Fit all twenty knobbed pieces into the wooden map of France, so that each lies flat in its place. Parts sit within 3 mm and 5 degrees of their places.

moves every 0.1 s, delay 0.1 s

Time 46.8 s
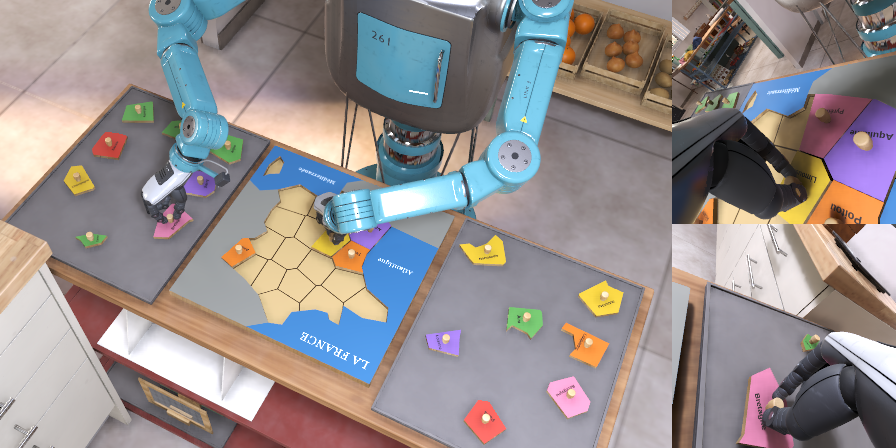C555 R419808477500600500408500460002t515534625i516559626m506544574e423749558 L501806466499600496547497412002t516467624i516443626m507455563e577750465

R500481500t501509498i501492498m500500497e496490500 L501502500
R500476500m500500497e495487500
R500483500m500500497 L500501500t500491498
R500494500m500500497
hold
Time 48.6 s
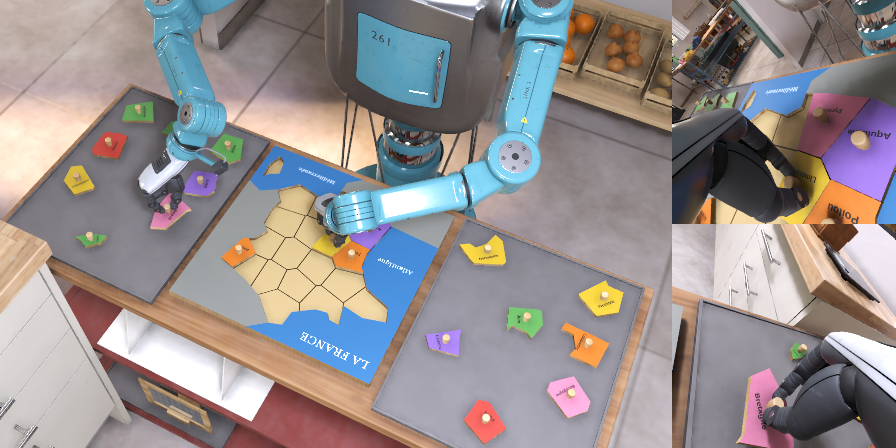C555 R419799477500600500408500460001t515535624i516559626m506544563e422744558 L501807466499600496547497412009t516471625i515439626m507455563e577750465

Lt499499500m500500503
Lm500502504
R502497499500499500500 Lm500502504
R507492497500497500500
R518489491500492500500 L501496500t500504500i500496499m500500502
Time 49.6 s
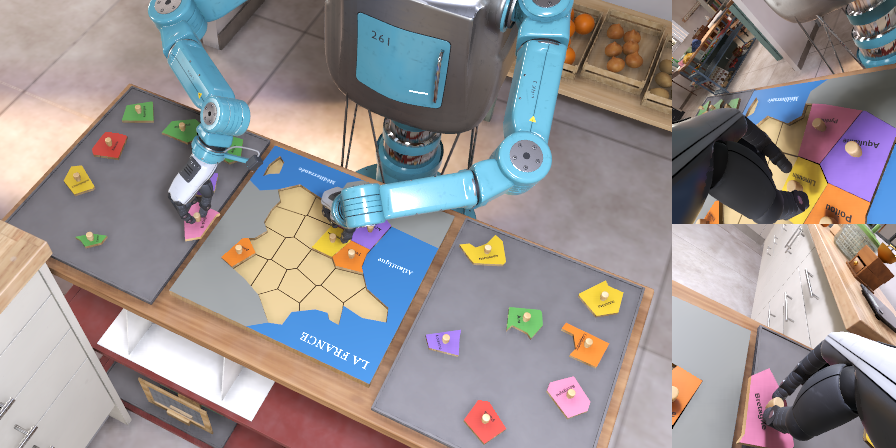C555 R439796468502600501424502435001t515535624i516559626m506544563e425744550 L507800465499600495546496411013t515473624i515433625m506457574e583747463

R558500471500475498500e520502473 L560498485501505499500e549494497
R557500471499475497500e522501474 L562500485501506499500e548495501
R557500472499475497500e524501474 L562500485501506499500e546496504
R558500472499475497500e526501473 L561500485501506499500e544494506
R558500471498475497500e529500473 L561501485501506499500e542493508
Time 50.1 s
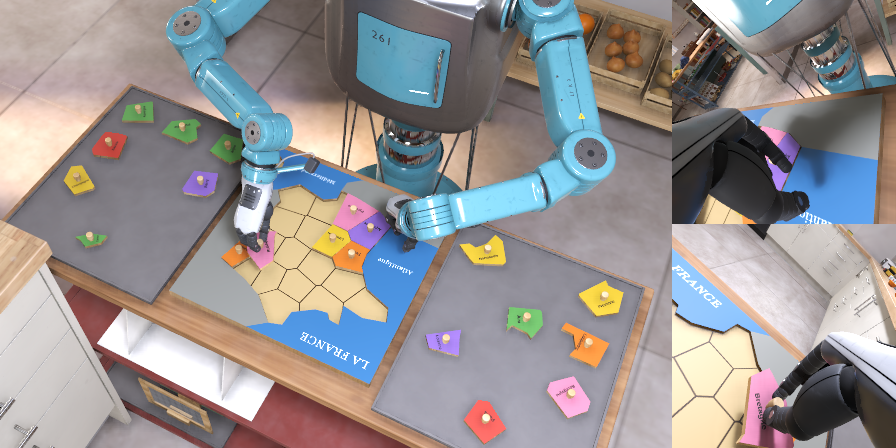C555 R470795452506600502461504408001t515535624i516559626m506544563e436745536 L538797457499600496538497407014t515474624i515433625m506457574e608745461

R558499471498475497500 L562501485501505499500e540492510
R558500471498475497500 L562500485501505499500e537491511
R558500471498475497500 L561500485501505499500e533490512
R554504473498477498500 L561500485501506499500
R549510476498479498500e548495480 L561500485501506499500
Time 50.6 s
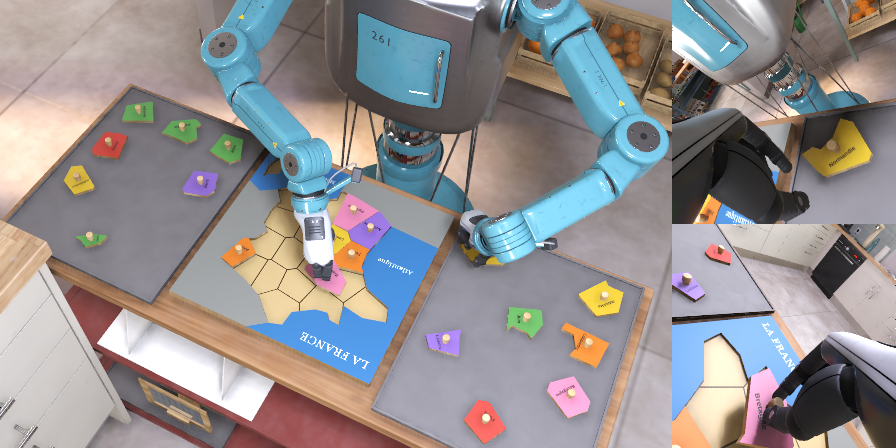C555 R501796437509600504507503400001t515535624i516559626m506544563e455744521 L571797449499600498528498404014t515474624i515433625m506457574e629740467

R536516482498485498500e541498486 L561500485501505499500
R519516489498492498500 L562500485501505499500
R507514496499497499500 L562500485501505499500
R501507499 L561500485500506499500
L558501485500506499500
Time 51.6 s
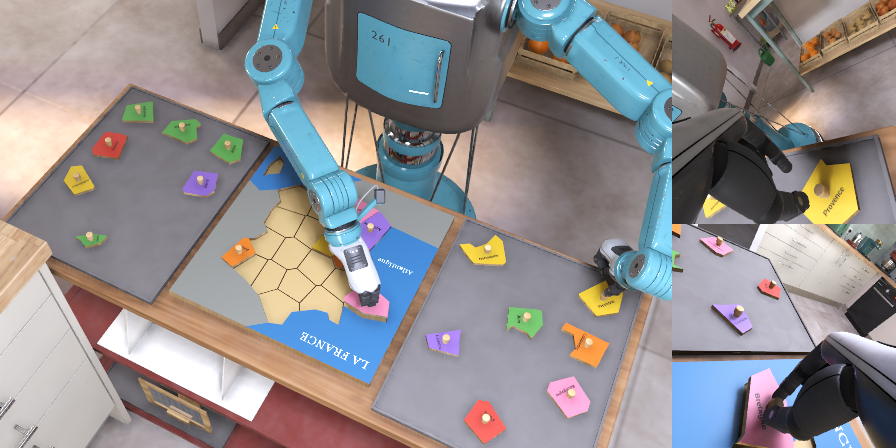C555 R517803429511599504530500405001t515535624i516559626m506544563e474744515 L629798435499600501511501401014t515474624i515433625m506457574e644735475

hold
hold
hold
R500501500 L500510499
R500503500501499499500 L500519499t500497500i500501500
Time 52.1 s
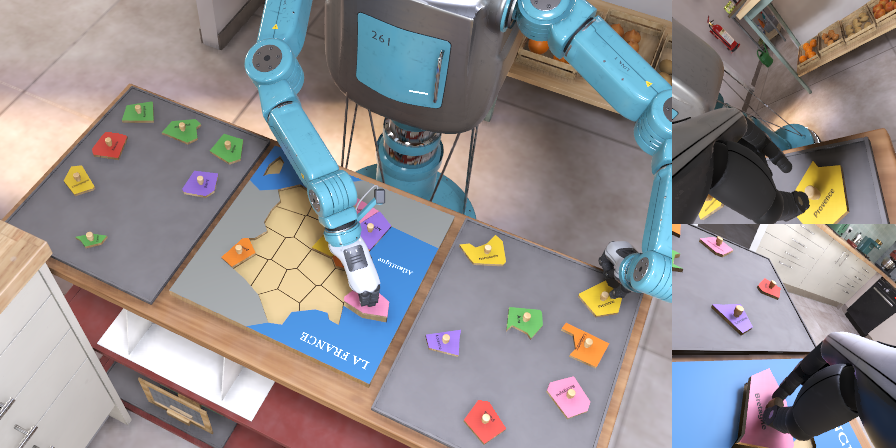C555 R517803429511599504530500405001t515535624i516559626m506544563e474744515 L630799435500600501511500401014t515474624i515433625m506457574e643735475

R501504499 L500521499t500495500i500504500
R501504499 L500517500t500495500
R499504499 L500511500t500495500i500504500e497500499
R497503499499500501500 L500506500499500500500t500496500i500504500
R498503499498500503500 Lt500496500i500504500
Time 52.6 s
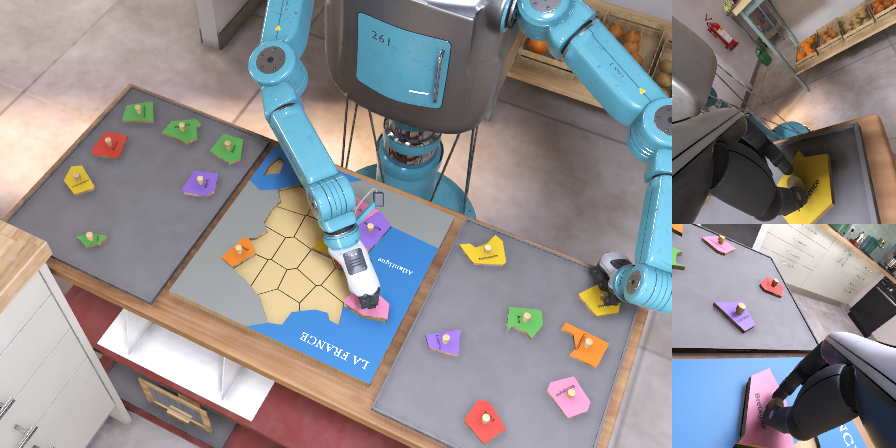C555 R517804429512599505531501405001t515535624i516559626m506544563e476745515 L630807435500600501511501401007t515468624i515436625m506457574e641738474

R501504501497500504500 Lt500496500i500504500
R503503502497500505500 Lt500495500i500504500
R502503502497500505500 L500499500t500498499i500502499
R502502501497500504500 L500495500t501494498i501506498m500500498
R502502501498500503500 L500490500t501493497i501507497m500500497
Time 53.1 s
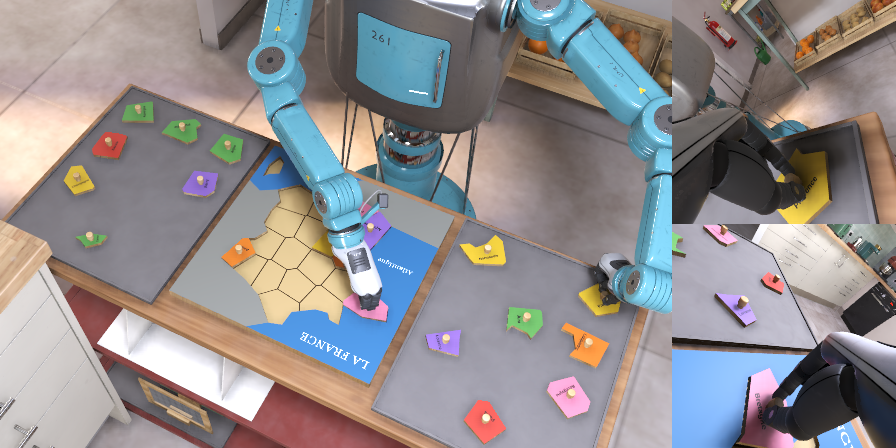C555 R517806429504600500531499405001t515535624i516559626m506544563e475746515 L630808434500600500511500401002t515465625i515440626m506457574e641738474

R501501501499500502500 L499481500t501492498i501507498
L500476500m500500497
R500500500 L500483500m500500497
Li501507498m500500497
hold
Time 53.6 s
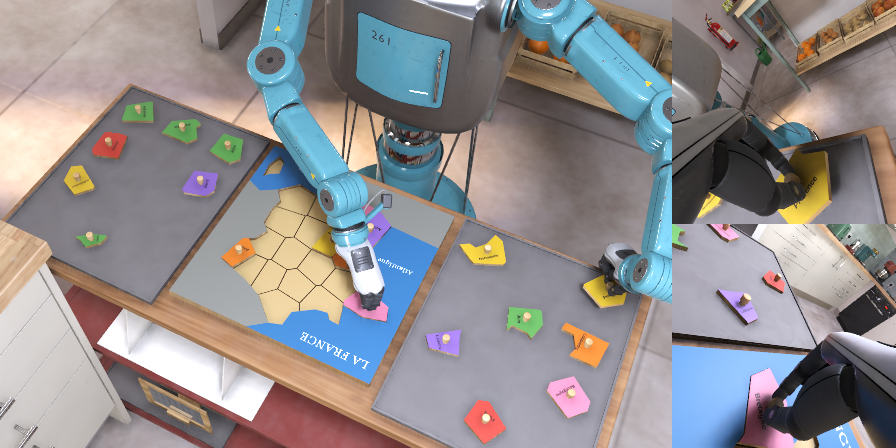C555 R518807429501600498531497405001t515535624i516559626m506544563e474746515 L630799434500600499511499401001t515464624i516440625m506456570e643734475

Lm500500497
Rt501506499i501493498m500501500 L500499501
Rt500502499i500498499m500501500 L496495502500498500500
Rt500499500i500501500m500499500 L489491504500495500500m500500497
Rt500499500i500501500m500499500 L475490509500489500500
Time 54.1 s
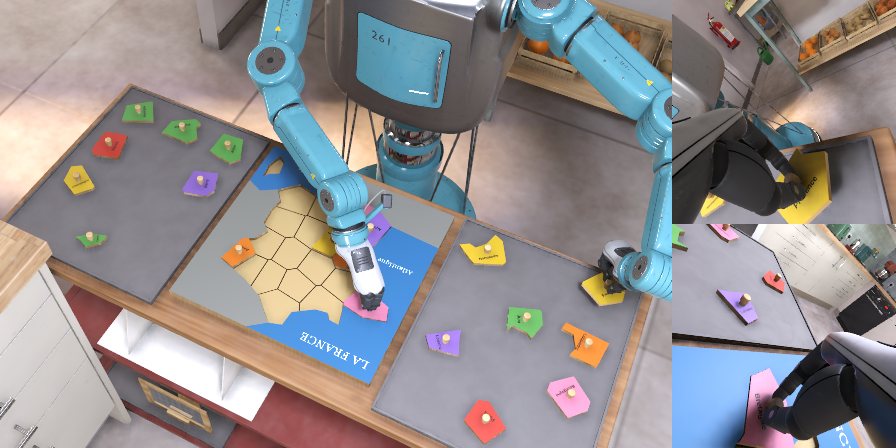C555 R518807429501600498531498405003t515534625i516559626m506545563e474746515 L629798435500600500513500401001t515464624i516440625m506456566e644734475

Rt500498500i500502500 L461492515500483500500
Rt500498500i499502500 L450496520500477500500m500499498
R500499500 L444499522500474501500
R499494500t500493500i499507500m500500502 L441500523500473501500
R495486501500501500500t500494500m500499505 L440500523501473501500
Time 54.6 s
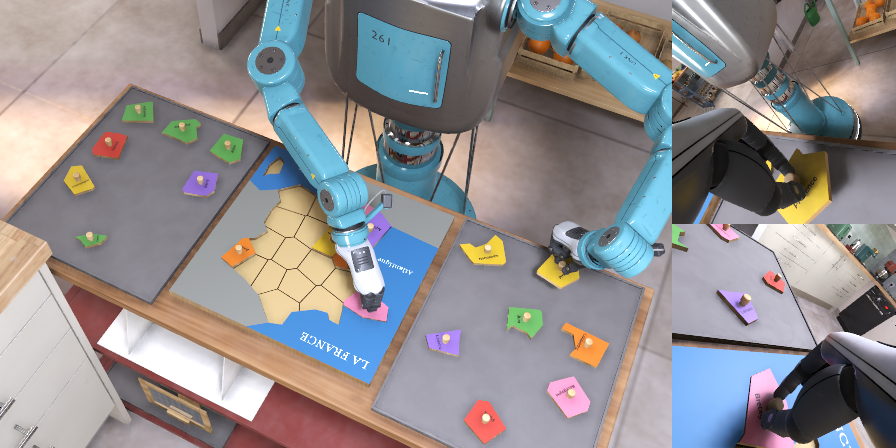C555 R518806429501600498531498405006t515532625i515562626m507544563e474746515 L605795444501600499547499412001t515464624i516440625m506455563e648733479

R482479505500503500500m500500504 L440500523501473502500e503497502
R468477508500505500500i500501500m500500507 L441500523500473502500
R454485512500506500500e456491513 L441499523500473501500
R445494515500508500500m500500505e454494518 L440500523500473501500
R440500516501509500500 L440500523500473501500
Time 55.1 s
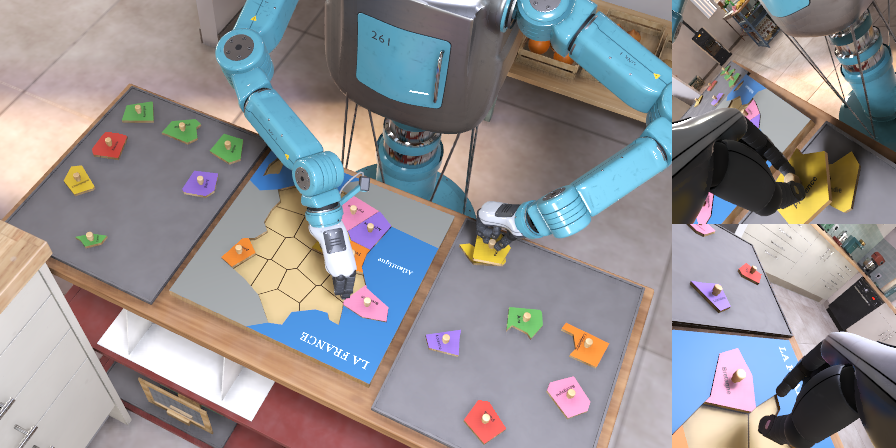C555 R502797433501600497523497403014t515526625i515568626m507543572e460742518 L574795456502600500583498445001t515464624i516440625m506455562e649733479

R440500516501508500500m499500502 L440500523500474502500
R441500516501508500500 L440499523499474502500
R441501516501509500500 L440500523499473501500
R441501516501509499500e471495525 L440500523499473501500
R441500516501508500500 L440500523499474501500
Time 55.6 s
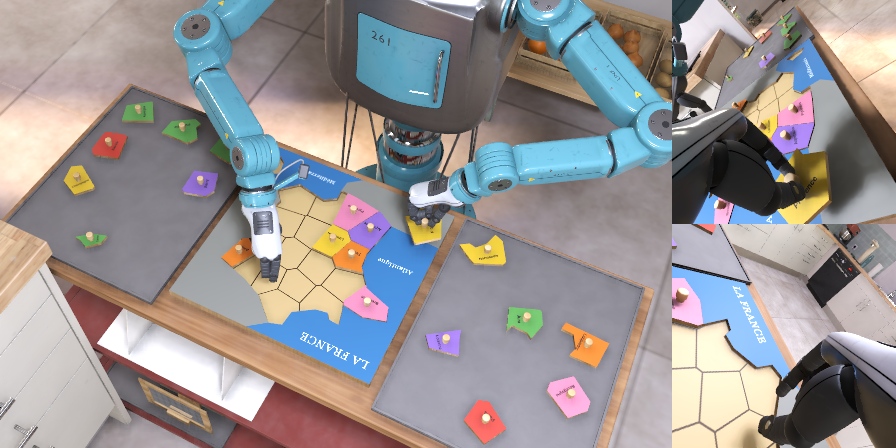C555 R470797442501600498507498400014t515526625i515568626m506543574e439742531 L543796468502600500599498490001t515464624i516440625m506455562e639739472

R440499515500508500500 L440499523499474502500
R440500516501508500500 L439499522499473502500
R440501516501509500500 L439499522499472502500
R441500515500509500500 L440499522499473501500
R441500516500509500500e487494519 L440499523499473501500e417522511
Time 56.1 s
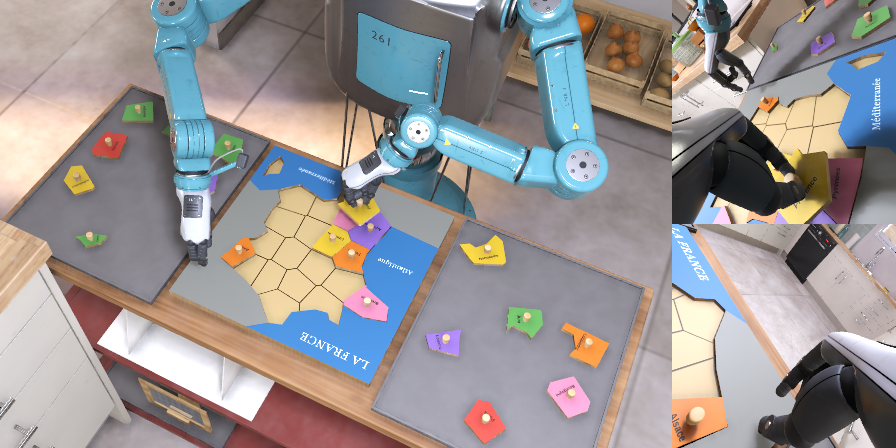C555 R438797450501600499491499400014t515526625i515568626m506543574e427740544 L512795480501600500593499537001t515464624i516440625m506455562e607755465

R440500516501508501500 L441501523499474501500e418515519
R440499515501508501500 L447509520499477501500e430513525
R441500515500509500500 L457516517499480500500e446512528
R441500516500509500500 L473519511499488500500e468510521
R442500516500509501500 L487516505499495501500e488507512
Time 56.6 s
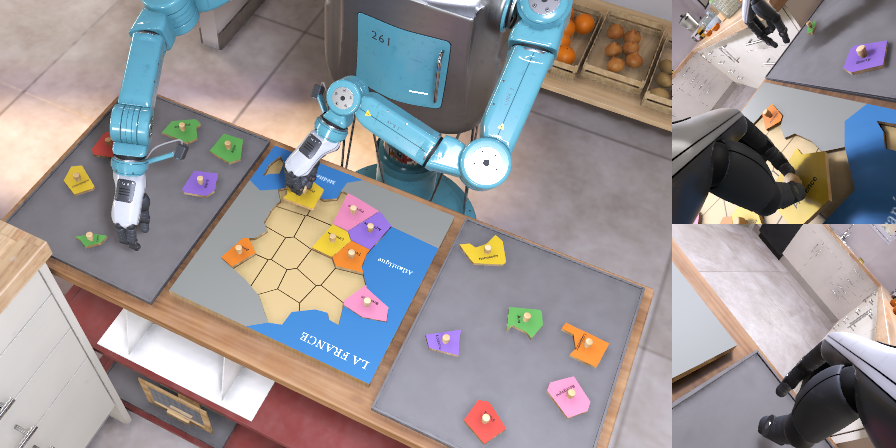C555 R407797458501600499476499403014t515526625i515568626m506543574e422738552 L485800490501600500570499571001t515464624i516440625m506455562e570763475

R446501514501508501500 L497511501499498501500
R452501512501507501500
R466504509500505500500
R480504505500503500500
R491503502
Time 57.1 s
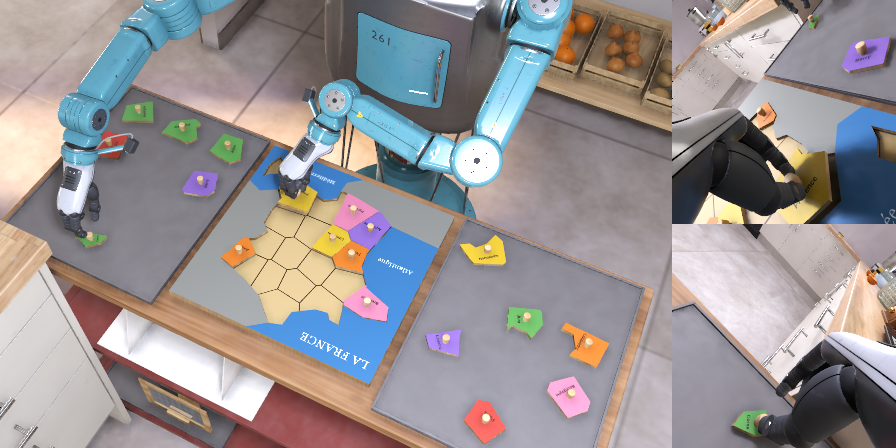C555 R383798465501600500464500407014t515526625i515568626m506543574e423738551 L483803491500600499568501573001t515464624i516440625m506455562e567765479

hold
hold
R499510501500500501500 L499501500
R499519501t500504500i500495500 L499502500501500499500
R500521500t500506500i501493500 L500504500
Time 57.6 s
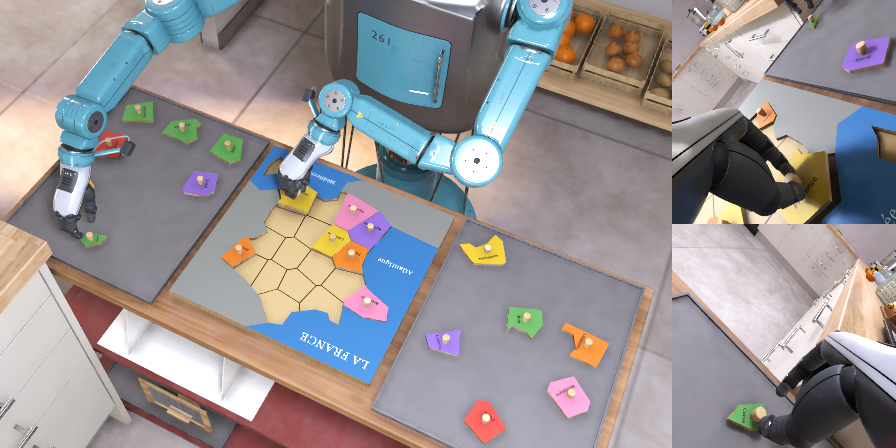C555 R381802466500600500464500407014t515526625i515567626m506543574e424739549 L483804491500600499568501573001t515464624i516440625m506455562e567765479

R501516499t500506500i501492500 L500505500
R500511500t500506500i501492500 L500505500
R500506500t500505500i501493500
Ri501492499 L499502502
Rt500504499i500494498 L498502503
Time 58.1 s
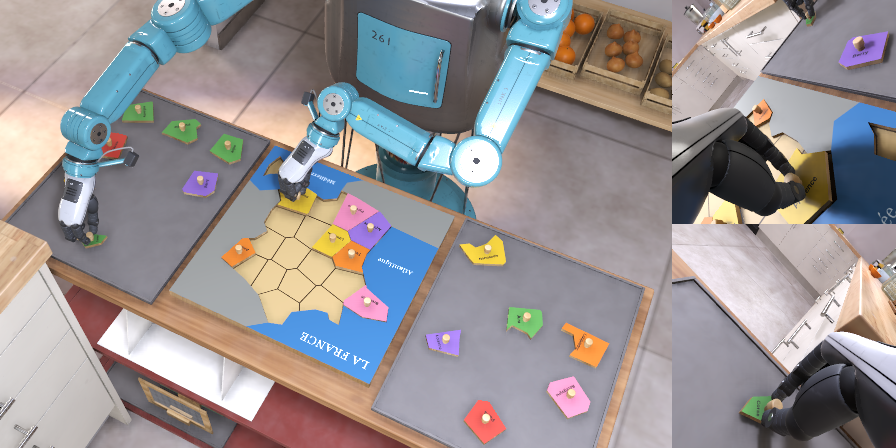C555 R381808465500600500464500407003t515533625i516558627m506543574e427743546 L483805491501600500568500573001t515464624i516440625m506455562e567766479

Rt501508497i501491496m501500497
Rt501509496i501491496 L499501501
R500496500t501509497m500500497 L500501501
R500490500m500500497 L500502500
R500480500t501508498m500500497 L500501500
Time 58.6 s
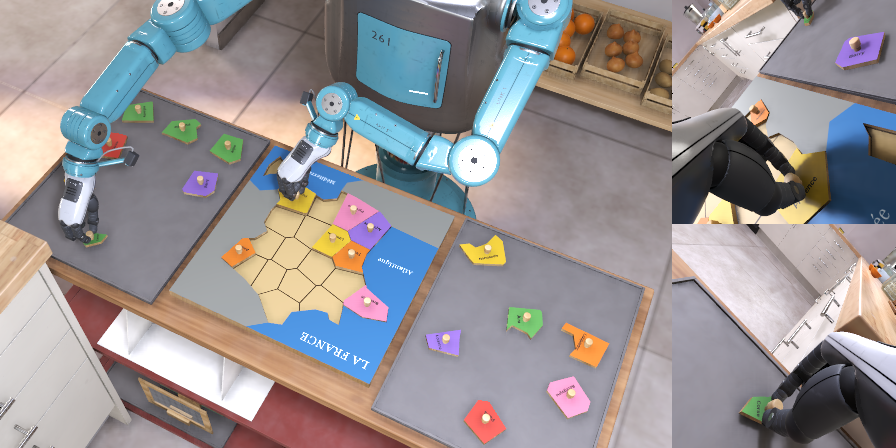C555 R381807465500600500464500407002t515533624i516557626m506543571e427742546 L483806492501600500568500573001t515464624i516440625m506455562e566767480

R500476500
R500483500m500500497
hold
Rm500500497
hold
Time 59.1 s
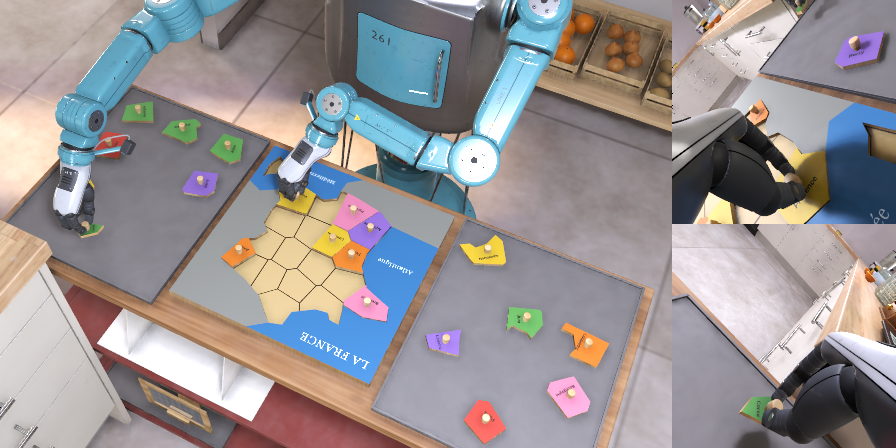C555 R381799465500600500464500407002t515533624i516556626m506544566e424739550 L483807492501600500568500573001t515464624i516440625m506455562e566767480

R501499500m500500497 Lt500494498i501505498
R504495502500499500500 Lt500498499i500502499
R509491505500497500500 Lt500501500i500499500
R522490512500493499500m500501499e485493528 Lt500501500i500499500
R536493519501489499500e483492537 Lt500502500i500498500
R546496525502486498500 Lt500502500
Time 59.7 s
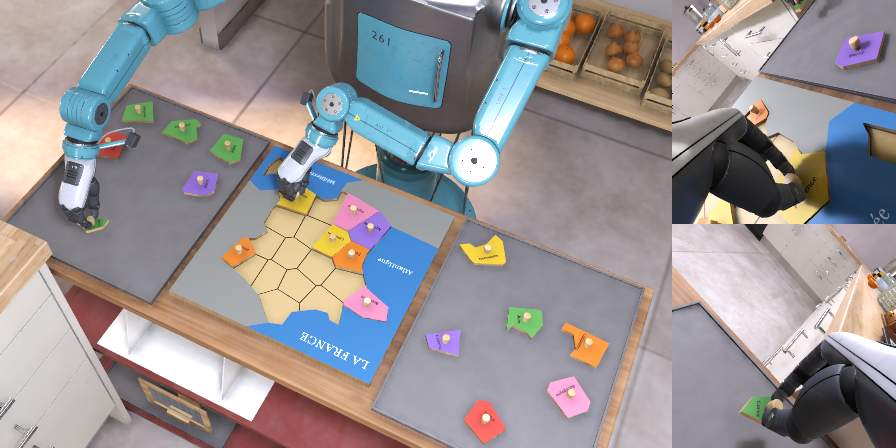C555 R384797467500600500467500406002t515533624i516556626m507544564e420737556 L483807492501600500568500573003t515465624i516439625m506455562e566767480

R552499527502483498500 L500499500t500503500i499498500
R555501528502482497500 L501493499500499500500t500507500i499495500m500501504
R555500528501483497500 L504485496500497500500
R555500529501483497500 L513479485500490500500i500497500m500501508
R555500529502482497500 L524478472500481500500m500500504
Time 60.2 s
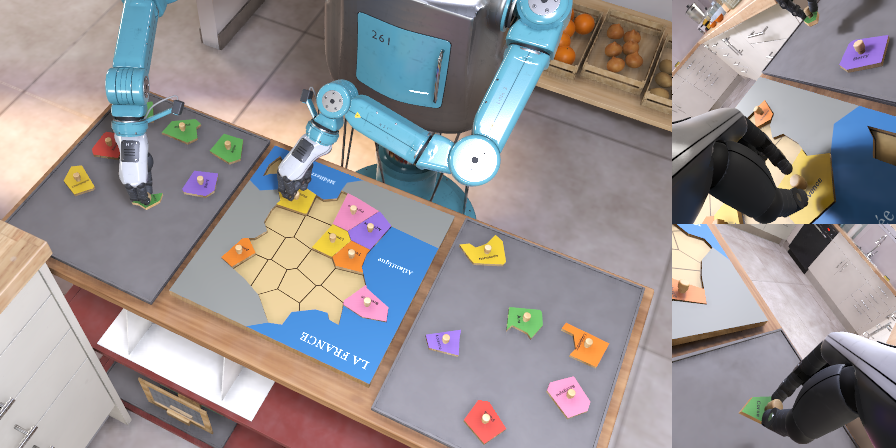C555 R410795480501600503494503400003t515533624i516556626m507545563e414735576 L483804492501600500567500574010t515471624i515435625m506456564e566766479

R555500528502482497500e498495518 L534485461500474500500m500500503e517497488
R554500527501483497500e498495515 L540495455500470500500m500500502e522499489
R554500528501483497500 L542499452500467499500e523502492
R555501529502482497500 L542500451499467499500m500500502e522502494
R555500528502482497500 L542501451499467499500m500500502e521500493
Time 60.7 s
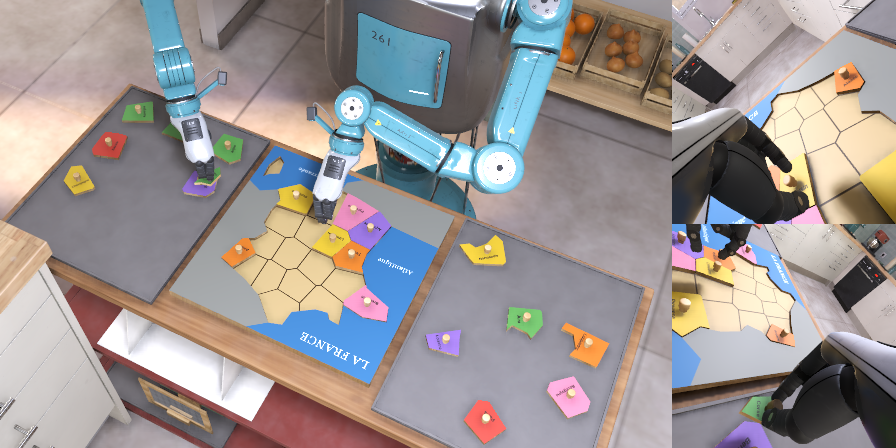C555 R441795497504600505528504404003t515533624i516556626m507545563e413733586 L501797471500600501526499597014t515474624i515433625m506457571e576765474

R554501527501483497500 L543501451500467499500m500500502e521486485
R548508524501485497500 L543501451500467499500m500500502e521472477
R539515520501487497500 L543499451499467500500e520468478
R525517512501492498500 L542500451499467500500e518473483
R512515506 L542500451500467500500m500499501e514479488
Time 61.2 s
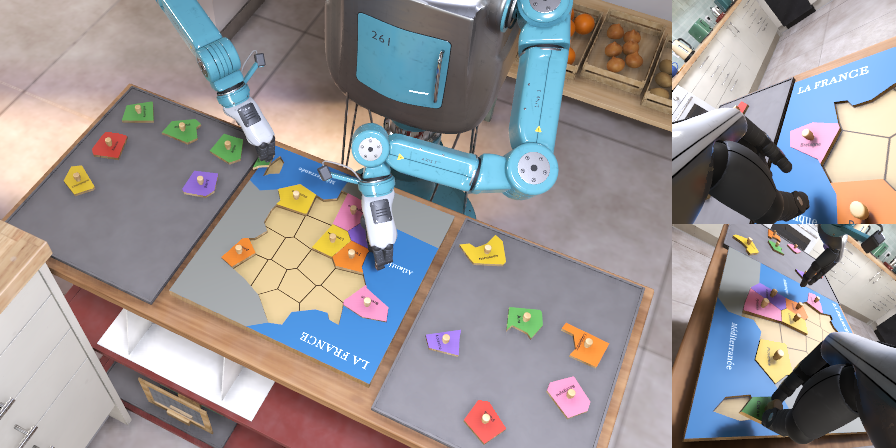C555 R467798511506599509554504416003t515533624i516556626m507545563e414736586 L524797445500600500466500594014t515474624i515433625m506457573e587756466

R503509502500499499500 L542500452500467499500e510485492
L542499453500468499500e507484493
L539500456499470500500e503480492
R500500500 L535501460499473500500e499481494
L525503471499481500500e496489497
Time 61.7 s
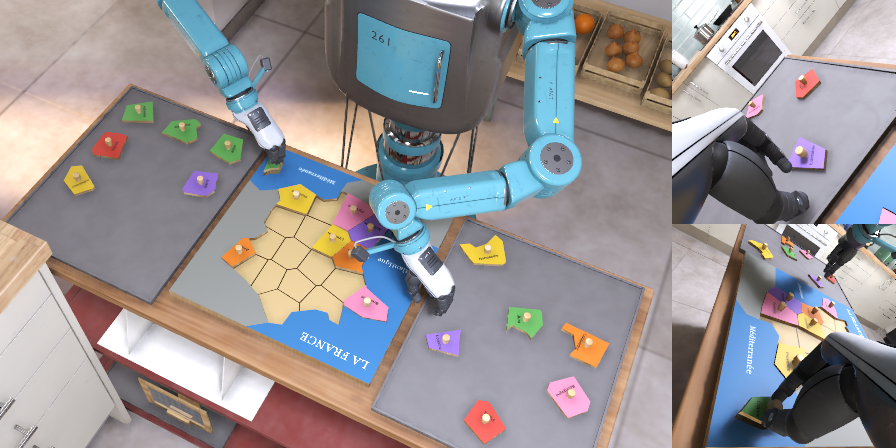C555 R470802512507599509557504418003t515533624i516556626m507545563e414738586 L546797420501600501419500558014t515474624i515433625m506456574e593746461

L515504483500489500500
L506503492500495500500
hold
L500500500
hold
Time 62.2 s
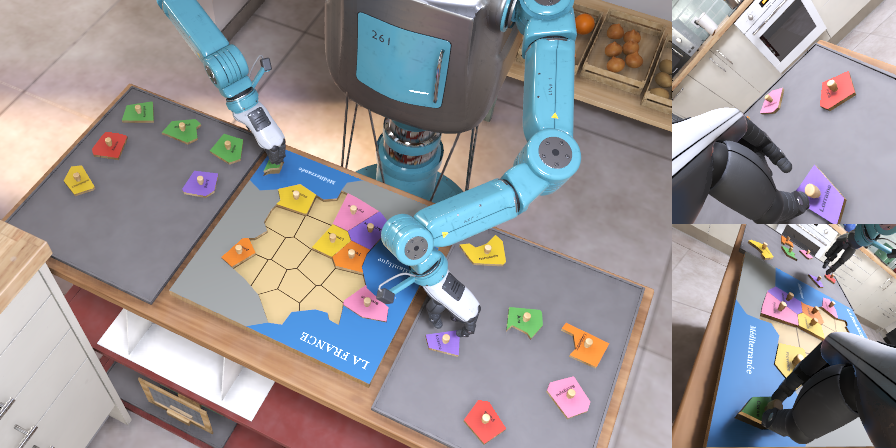C555 R470803512507599509557504418003t515533624i516556626m507545563e414738586 L553799411500600501409500540014t515474624i515433625m506456574e591743460

hold
hold
R500501500 L500510500
R500503500499500499500 L500519500499500500500t500497500i500502500
R500505500 L499521499t500495500i500504500
